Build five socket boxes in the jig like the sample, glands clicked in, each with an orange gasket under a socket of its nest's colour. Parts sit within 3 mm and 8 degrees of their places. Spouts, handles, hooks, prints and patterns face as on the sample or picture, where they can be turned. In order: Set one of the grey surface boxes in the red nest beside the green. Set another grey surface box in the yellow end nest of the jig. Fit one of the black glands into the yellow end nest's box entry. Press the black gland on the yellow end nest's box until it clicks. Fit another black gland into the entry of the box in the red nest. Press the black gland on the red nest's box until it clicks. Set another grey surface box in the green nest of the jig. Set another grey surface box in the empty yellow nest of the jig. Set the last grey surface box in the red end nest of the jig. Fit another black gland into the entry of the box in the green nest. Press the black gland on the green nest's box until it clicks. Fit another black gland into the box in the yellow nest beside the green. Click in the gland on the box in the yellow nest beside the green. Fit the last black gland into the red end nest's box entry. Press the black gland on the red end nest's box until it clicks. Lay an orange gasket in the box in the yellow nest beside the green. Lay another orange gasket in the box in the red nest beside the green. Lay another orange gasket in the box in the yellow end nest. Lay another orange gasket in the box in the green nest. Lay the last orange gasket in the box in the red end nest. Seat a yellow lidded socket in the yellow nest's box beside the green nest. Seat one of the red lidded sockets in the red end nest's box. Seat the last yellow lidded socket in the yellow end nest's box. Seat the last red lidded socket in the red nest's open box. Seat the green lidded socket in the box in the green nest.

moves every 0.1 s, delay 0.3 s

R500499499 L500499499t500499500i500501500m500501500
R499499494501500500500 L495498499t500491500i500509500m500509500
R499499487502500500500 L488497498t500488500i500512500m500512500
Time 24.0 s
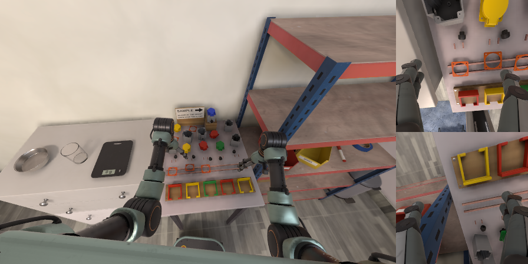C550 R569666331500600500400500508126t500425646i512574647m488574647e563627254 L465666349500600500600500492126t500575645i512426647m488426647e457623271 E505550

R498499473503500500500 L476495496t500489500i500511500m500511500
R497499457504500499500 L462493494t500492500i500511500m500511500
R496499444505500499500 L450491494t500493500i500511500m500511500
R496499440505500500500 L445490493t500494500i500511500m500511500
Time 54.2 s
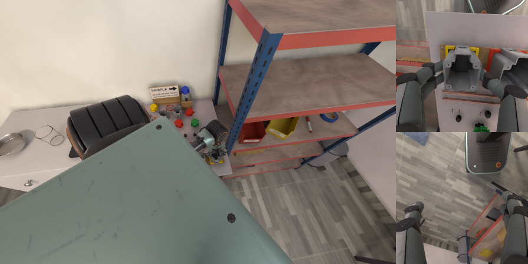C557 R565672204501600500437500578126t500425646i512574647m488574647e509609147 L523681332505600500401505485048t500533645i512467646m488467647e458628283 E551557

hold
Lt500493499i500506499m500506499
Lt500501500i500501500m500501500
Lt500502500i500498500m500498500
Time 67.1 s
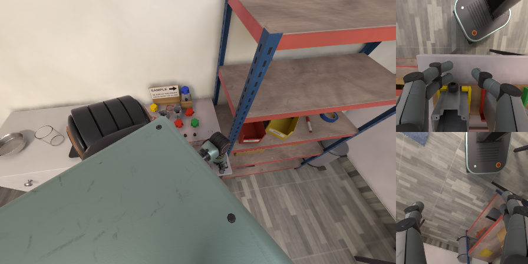C557 R565672204501600500437500578126t500425646i512574647m488574647e509609148 L522688313502599486401500485030t500524645i512477646m488477647e459627271 E551557

L497500512
L497500514
L497500515
L498500516
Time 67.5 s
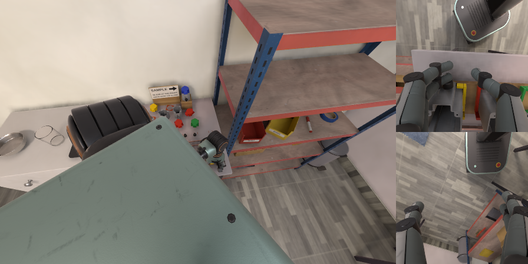C557 R565673204501600500437500578126t500425646i512574647m488574647e508609148 L520688316502599485401500485030t500524645i512477646m488476647e457628275 E551557

Lm500503499
hold
hold
hold
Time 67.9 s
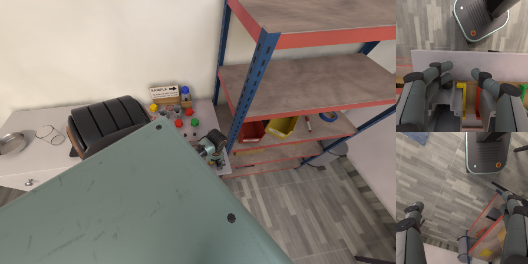C557 R565673205501600501437500578126t500425646i512574647m488574647e508609150 L520688317502599485401500487030t500524645i512477646m488475647e456628278 E551557

L500500508m500504499
L501499501
L501496495m500504499
L501491491
L501480490500499500500
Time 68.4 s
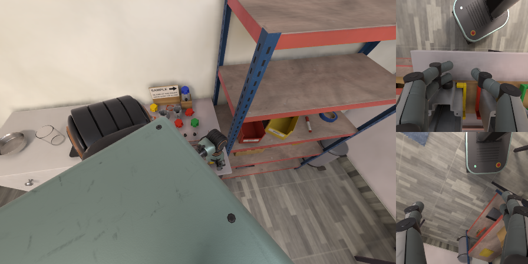C557 R565673204501600500437500578126t500425646i512574647m488574647e508609150 L520688316502599486401500487030t500524645i512477646m488476647e457628275 E551557

L500471493500500500500m500499500
L496470500500501500500
L493475508500502500500
L490480519499504499500
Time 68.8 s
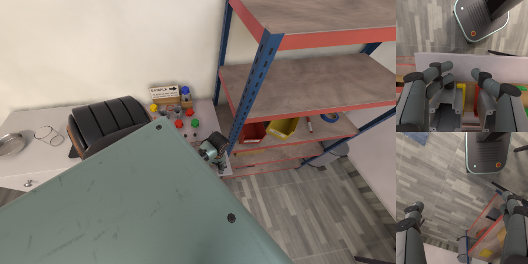C557 R565672203501600500437500578126t500425646i512574647m488574647e509609147 L521682311502599486401500485029t500524645i512477646m488479646e459627268 E551557

L488487526499505499500
L484493534499505499500
L481498539499506499500
L479502546499508499500
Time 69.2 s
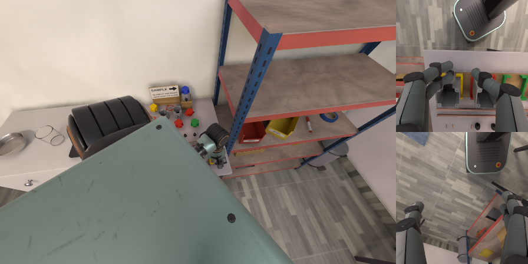C557 R565672204500600500437500578126t500425646i512574647m488574647e509609148 L517672317502599486401501490029t500524645i512477646m488478646e453627280 E551557

L478507549499509499500
L477510551500509498500
L476513553500509498500
L477515551500508498500
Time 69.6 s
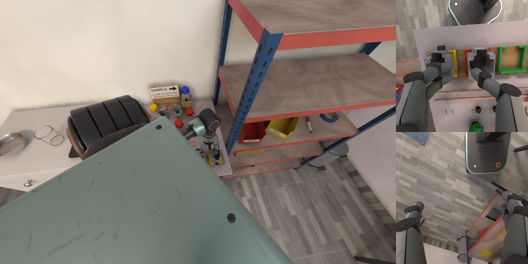C557 R565672203501600500437500578126t500425646i512574647m488574647e509609147 L509672335502599485400502500029t500524645i512477646m488478646e440621305 E551557

L478516548500508498500
L482515538500507499500
L488514526500505499500
L493511515
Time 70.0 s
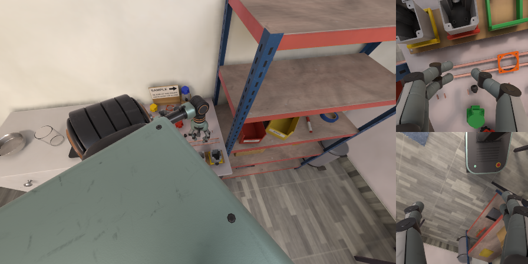C557 R565672203501600500437500578126t500425646i512574647m488574647e509609147 L499678358503599483401505513029t500524645i512477646m488478646e435612320 E551557

L496508507501501500500
L498505502
L500503500
hold
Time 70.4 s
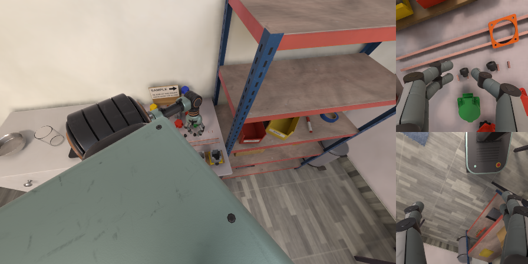C557 R565672203501600500437500578126t500425646i512574647m488574647e509609147 L494684368503598482402506519029t500524645i512477646m488478646e438611323 E551557

hold
hold
hold
hold
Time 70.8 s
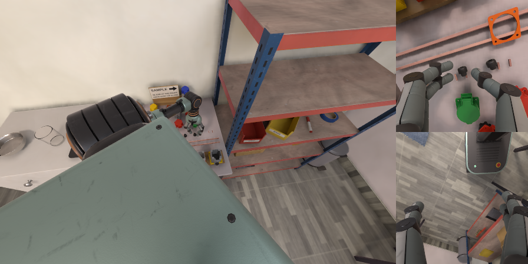C557 R565672203501600500437500578126t500425646i512574647m488574647e509609147 L494685369503599483402506519029t500524645i512477646m488478646e438611323 E551557

L500499498
hold
L500499498
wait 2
L500505499
L500512499500501500500
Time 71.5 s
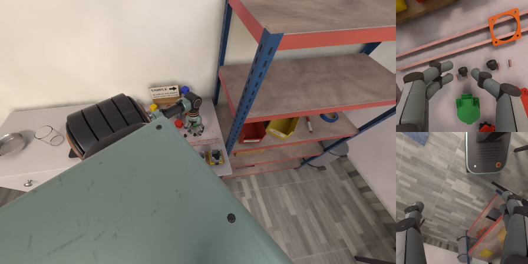C557 R565672203501600500437500578126t500425646i512574647m488574647e509609147 L494685369503599483402506519029t500524645i512477646m488478646e438611322 E551557

L500514499
L500512499
L500508499
L499503500
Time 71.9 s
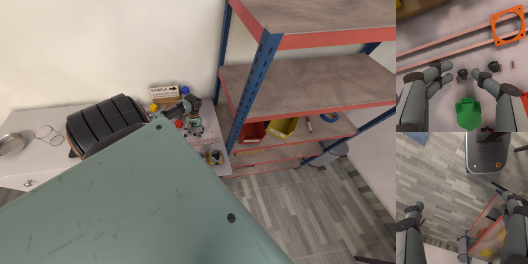C557 R565672203501600500437500578126t500425646i512574647m488574647e509609147 L494690368503598483402506520029t500524645i512477646m488478646e440613321 E551557

hold
L500499499
hold
hold
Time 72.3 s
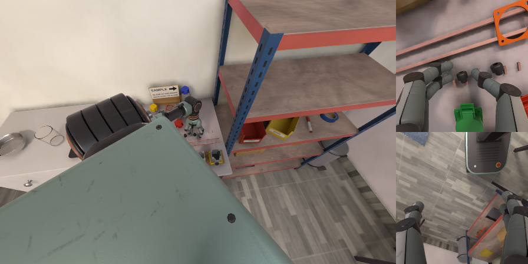C557 R565672203501600500437500578126t500425646i512574647m488574647e509609147 L494692369503598483402506520029t500524645i512477646m488478646e442614321 E551557

Lt500492500i500508500m500507500
Lt500498500i500501500m500500501
Lt500494498i500504499m500504499
Lt500495500i500505500m500504500
Lt500496500i500504500
Lt500497501i500504501
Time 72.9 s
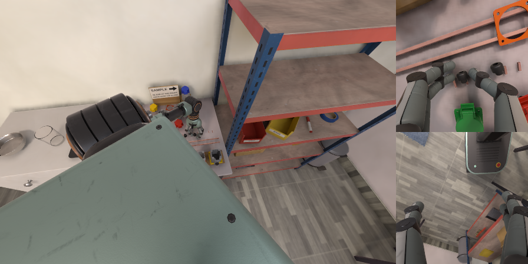C557 R565672203501600500437500578126t500425646i512574647m488574647e509609147 L494692369503598483402506520022t500520645i512481646m488480646e442614321 E551557

Lt500501500i500501500m500499500
Lt500496498i500503499m500503499
Lt500491496i500506497m500507497
Lt500488495i500508497m500510497
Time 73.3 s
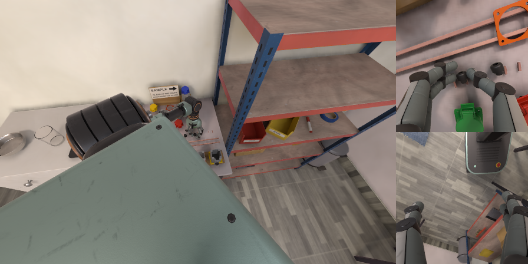C557 R565672203501600500437500578126t500425646i512574647m488574647e509609147 L494692369503598483402506520015t500516646i512485647m488483647e442614321 E551557

L500496499
L500491499t500491497m500511496
L500487496i500502499m500513495
L501485490t500493498m500514495
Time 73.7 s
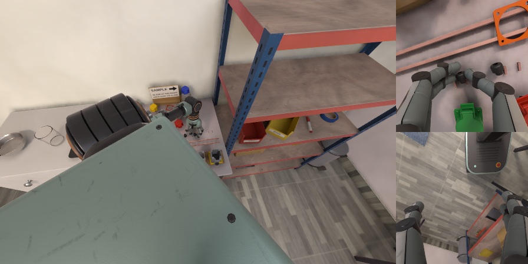C557 R565672203501600500437500578126t500425646i512574647m488574647e509609147 L494692368503598483402506520007t500512643i512492644m488483647e441614321 E551557

L504482478i500502500
L506479464
L507476453
L508474447t500492497m500515495
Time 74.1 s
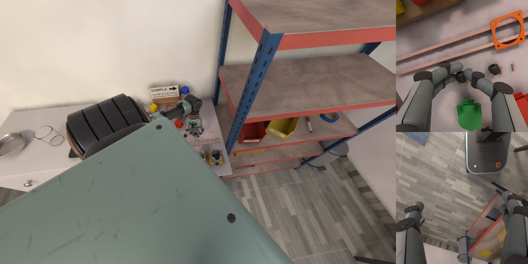C557 R565672203501600500437500578126t500425646i512574647m488574647e509609147 L494686364503599483402506520006t500511644i512494643m488483647e437612320 E551557

L508474445
L509476446
L509480451
L508484455
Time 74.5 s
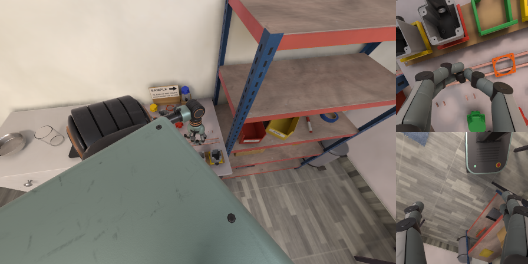C557 R565672203501600500437500578126t500425646i512574647m488574647e509609147 L498675342503599484402506520005t500511644i512495643m488483647e428612312 E551557

L507490459
L506497463
L505503470
L504510477i500501500m500516494
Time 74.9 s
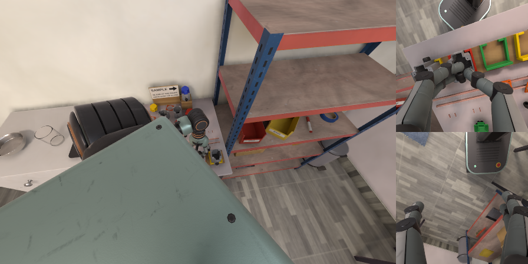C557 R565672203501600500437500578126t500425646i512574647m488574647e509609147 L501668322503599483402506520005t500511644i512495643m488483647e429618296 E551557

L502517483
L501524490
L501527496
L500528500
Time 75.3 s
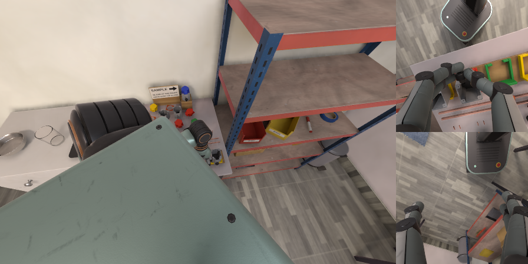C557 R565672204501600500437500578126t500425646i512574647m488574647e509609148 L503672312503599483402506520005t500512644i512496643m488483647e435622279 E551557

L499524503
L499517504
L500510503
L500504501
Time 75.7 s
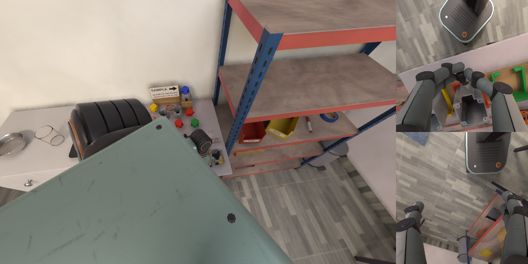C557 R565672204501600500437500578126t500425646i512574647m488574647e509609147 L503684311502598483402506520005t500512644i512496643m488483647e437623275 E551557

L500502500
hold
hold
L500499500
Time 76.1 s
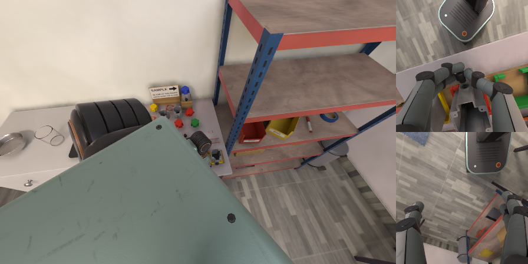C557 R565672203501600500437500578126t500425646i512574647m488574647e509609147 L503687312503598483402506520005t500512644i512496643m488483647e437623276 E551557

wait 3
L500500501
hold
Lt500492497m500517493
hold
hold
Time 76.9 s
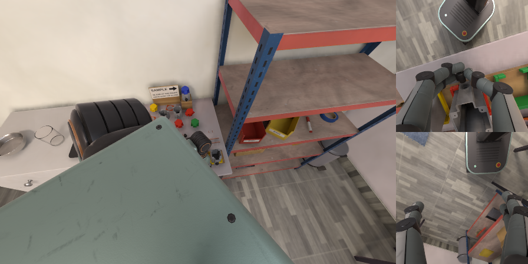C557 R565672204501600500437500578126t500425646i512574647m488574647e509609147 L503687312503599483402506520005t500512644i512496643m488483647e437623276 E551557

L499499503501502500500
L498499506502503500500
L498499508
L499499508
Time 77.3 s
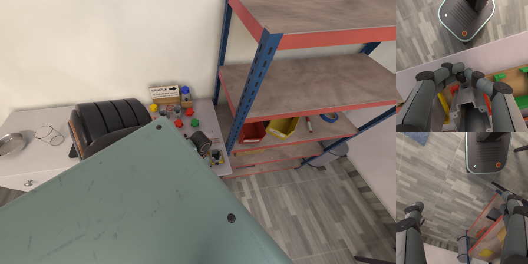C557 R565672204501600500437500578126t500425646i512574647m488574647e509609147 L503687313502599483403506522005t500512644i512496643m488483647e437623276 E551557

L499500506t500493498
L499500503
hold
Li500499500m500515494
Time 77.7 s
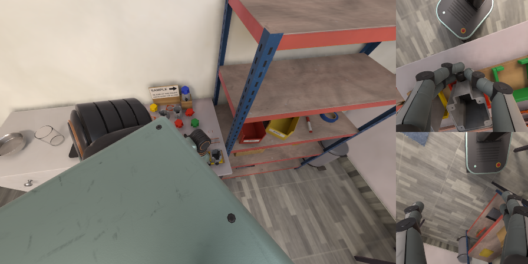C557 R565672203501600500437500578126t500425646i512574647m488574647e509609147 L502687316502599485403506523005t500512645i512496643m488484647e436623279 E551557

Lt500494498m500513495
Lt500497499i500496502m500509497
L500500501t500499499m500506498
Lt500499499i500499500m500502499
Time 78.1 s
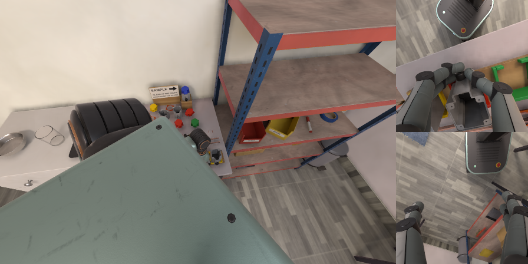C557 R565672204501600500437500578126t500425646i512574647m488574647e509609147 L502687316502599485403506523006t500512645i512496643m488484647e436623280 E551557

Lt500500499i500502499m500499500
Lt500501500i500500499m500498500
L500500501500501500500t500503500i500498499m500497499
Lt500505501i500496500m500496500
